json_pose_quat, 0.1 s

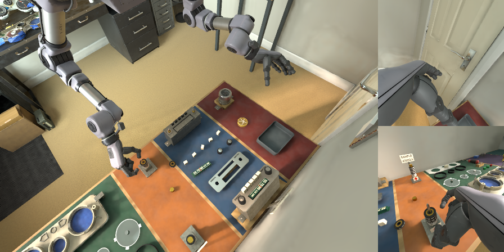R 326 -370 51, 43 43 -79, 63 -77 -7, 24, tips 15 19 108, 23 74 110, 5 43 72, -11 40 64, -27 38 58. L 496 254 191, 79 -21 -58, -26 -97 -1, 96, tips 15 12 123, 26 -105 124, 5 -106 125, -16 -106 122, -40 -102 103. Base. Camera 681 -345 778, -41 28 -87, 67 73 -8
{"right": {"position": [0.326, -0.370, 0.051], "rotation": [0.141, -0.895, -0.308, -0.290], "gripper": 0.024, "thumb": [0.015, 0.019, 0.108], "index": [0.023, 0.074, 0.110], "middle": [0.005, 0.043, 0.072], "ring": [-0.011, 0.040, 0.064], "little": [-0.027, 0.038, 0.058]}, "left": {"position": [0.496, 0.254, 0.191], "rotation": [0.057, 0.880, -0.119, 0.457], "gripper": 0.096, "thumb": [0.015, 0.012, 0.123], "index": [0.026, -0.105, 0.124], "middle": [0.005, -0.106, 0.125], "ring": [-0.016, -0.106, 0.122], "little": [-0.040, -0.102, 0.103]}, "base": [0.000, 0.000, 0.000]}

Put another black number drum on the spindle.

{"right": {"position": [0.312, -0.393, 0.035], "rotation": [0.118, -0.911, -0.302, -0.255], "gripper": 0.025, "thumb": [0.016, 0.019, 0.108], "index": [0.024, 0.074, 0.110], "middle": [0.005, 0.043, 0.074], "ring": [-0.011, 0.040, 0.066], "little": [-0.027, 0.038, 0.059]}, "left": {"position": [0.495, 0.254, 0.191]}}
